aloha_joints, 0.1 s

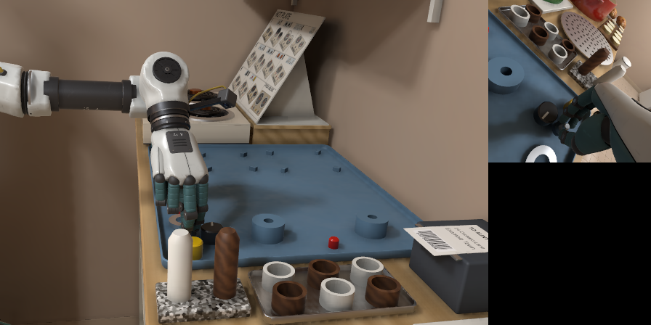R joints 14 48 67 8 -85 87, 359 -692 36, 0 -1 -100, -19 -98 1, 6, tips 15 35 124, 24 57 126, 6 57 125, -10 40 66, -21 39 59. Torso joints 423. Base. Camera 31 -1315 369, 53 78 -32, 84 -54 6
[0.248, 0.831, 1.172, 0.143, -1.487, 1.512, 0.07, 0.015, 0.035, 0.124, 0.024, 0.057, 0.126, 0.006, 0.057, 0.125, -0.010, 0.040, 0.066, -0.021, 0.039, 0.059, 0.423, 0.000, 0.000, 0.000]

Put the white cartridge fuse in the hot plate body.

[0.248, 0.832, 1.172, 0.143, -1.487, 1.512, 0.00, 0.016, 0.041, 0.123, 0.023, 0.052, 0.125, 0.006, 0.054, 0.125, -0.010, 0.040, 0.065, -0.021, 0.039, 0.058, 0.423, 0.000, 0.000, 0.000]
